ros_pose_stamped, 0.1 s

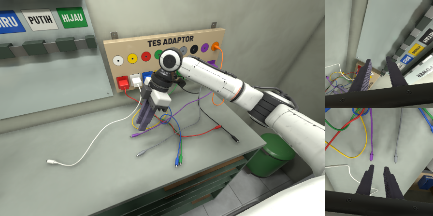R 491 -85 99, 0 44 -90, -100 3 1, 26. L 488 360 246, 86 -50 -12, 37 45 81, 40. Base. Head -22 43. Camera 147 -31 501, 68 -27 -68, -38 -93 0
right_pose: {position: {x: 0.4912, y: -0.0847, z: 0.0994}, orientation: {x: -0.678, y: 0.700, z: 0.160, w: 0.157}}
right_gripper: {position: 0.0264}
left_pose: {position: {x: 0.4877, y: 0.3604, z: 0.2458}, orientation: {x: 0.504, y: 0.553, z: 0.141, w: 0.648}}
left_gripper: {position: 0.0397}
base: {forward: 0.0000, left: 0.0000, turn_left: 0.000}
head: {pan: -0.385, tilt: 0.752}

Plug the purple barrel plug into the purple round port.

right_pose: {position: {x: 0.5185, y: -0.0623, z: 0.0814}, orientation: {x: -0.677, y: 0.701, z: 0.157, w: 0.160}}
left_pose: {position: {x: 0.4876, y: 0.3603, z: 0.2459}, orientation: {x: 0.505, y: 0.552, z: 0.141, w: 0.649}}
base: {forward: 0.0002, left: -0.0001, turn_left: 0.000}
head: {pan: -0.384, tilt: 0.752}
